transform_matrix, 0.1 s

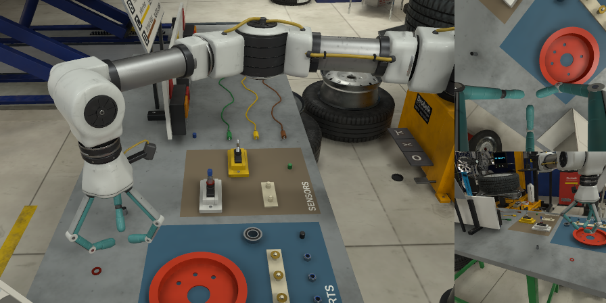R 691 -49 91, -1 0 -100, -17 98 0, 26, tips 0 -19 168, 17 10 168, -17 10 168. Base. Camera 526 481 652, -3 -83 -56, -100 5 -1
matrix: -0.985 -0.175 -0.013 0.691 -0.175 0.985 0.002 -0.049 0.012 0.004 -1.000 0.091; gripper: 0.026; thumb: 0.000 -0.019 0.168; index: 0.017 0.010 0.168; middle: -0.017 0.010 0.168
base: 0.000 0.000 0.000

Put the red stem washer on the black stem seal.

matrix: -0.985 -0.174 -0.001 0.743 -0.174 0.985 -0.002 -0.075 0.002 -0.001 -1.000 0.072
